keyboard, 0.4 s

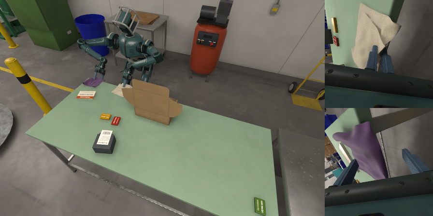R -647 1044 1344, -27 65 -71, 24 76 60, 100. L -349 1026 1223, -28 64 -71, 23 77 60, 8. Base. Camera 1857, 2 74 68, 100 -2 0

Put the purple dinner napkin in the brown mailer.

R> a9 r14 s23 x8 L> x4
